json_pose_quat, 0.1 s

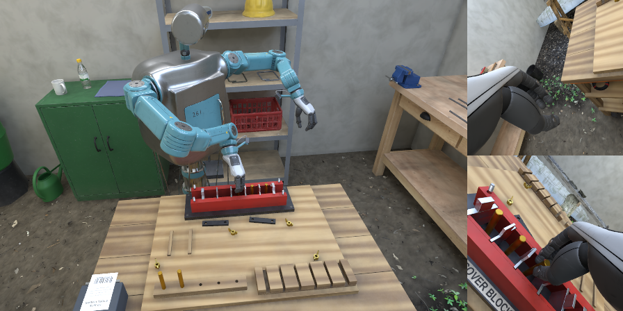R 395 -95 954, 2 -3 -100, 84 -54 4, 4, tips 15 36 124, 22 55 126, 4 55 125. L 421 331 1056, 0 0 -100, -100 0 0, 23, tips 15 -28 124, 22 -66 125, 5 -66 125. Base. Camera 1002 -763 1716, -57 60 -56, 74 67 -3
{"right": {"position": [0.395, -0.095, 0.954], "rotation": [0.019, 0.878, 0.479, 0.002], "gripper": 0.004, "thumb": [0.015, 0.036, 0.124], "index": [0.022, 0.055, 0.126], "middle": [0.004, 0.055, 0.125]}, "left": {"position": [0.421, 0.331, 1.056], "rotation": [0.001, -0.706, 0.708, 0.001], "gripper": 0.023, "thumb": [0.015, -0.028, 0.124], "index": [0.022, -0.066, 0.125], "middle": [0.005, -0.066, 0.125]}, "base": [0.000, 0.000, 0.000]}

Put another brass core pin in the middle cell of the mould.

{"right": {"position": [0.395, -0.095, 0.950], "gripper": 0.000, "thumb": [0.016, 0.044, 0.122], "index": [0.021, 0.050, 0.124], "middle": [0.004, 0.052, 0.124]}, "left": {"gripper": 0.024, "thumb": [0.015, -0.028, 0.125], "middle": [0.005, -0.067, 0.125]}}
